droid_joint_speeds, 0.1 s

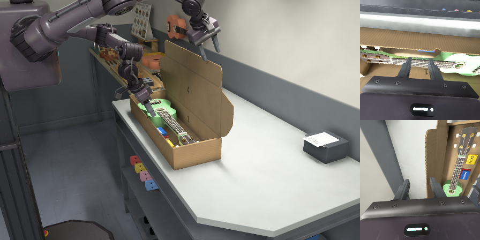R joints 121 34 -115 75 -63 18 43, 677 -193 398, 42 18 -89, -90 -1 -43, 51. L joints 74 7 -92 91 -84 -40 173, 473 -45 138, 41 1 -91, -1 100 0, 40. Torso joints 805. Base. Camera 112 -1291 683, 33 85 -41, 93 -38 -2

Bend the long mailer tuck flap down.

[-0.04, 0.01, 0.00, 0.01, 0.03, -0.03, 0.00, 0.54, -0.02, 0.00, -0.02, -0.05, 0.07, -0.02, -0.07, 0.64, -0.001, 0.000, 0.000, 0.00]
